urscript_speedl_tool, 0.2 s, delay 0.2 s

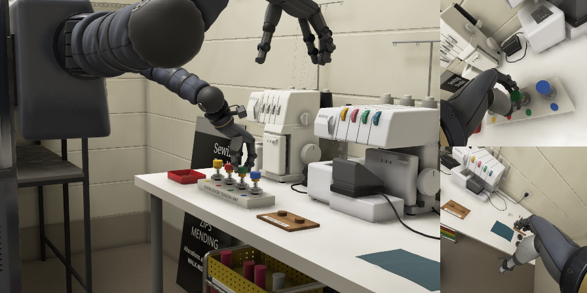R 124 -4 1038, 0 100 0, 91 0 42, 96, tips 15 -12 123, 21 106 124, 4 106 125, -13 107 122, -28 104 102. L 63 301 1607, 0 100 0, -75 0 -66, 22, tips 16 -27 124, 24 -65 125, 6 -64 125, -9 -40 58, -21 -40 52. Base. Camera 1134, 0 15 99, 100 -1 0

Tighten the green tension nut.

speedl(in_tool([0.000, 0.000, 0.000, 0.00, 0.00, 0.00]), a=5) # right
rq_move(0) # right
set_thumb([0.000, 0.000, 0.000]) # right
set_index([0.000, 0.000, 0.000]) # right
set_middle([0.000, 0.000, 0.000]) # right
set_ring([0.000, 0.000, 0.000]) # right
set_little([0.000, 0.000, 0.000]) # right
speedl(in_tool([0.000, 0.001, -0.002, -0.03, -0.02, 1.33]), a=5) # left
rq_move(237) # left
set_thumb([0.000, -0.055, -0.021]) # left
set_index([-0.001, 0.030, -0.010]) # left
set_middle([0.000, 0.024, -0.010]) # left
set_ring([0.000, -0.007, 0.001]) # left
set_little([0.000, 0.000, 0.000]) # left
set_base([0.000, 0.000, 0.00])
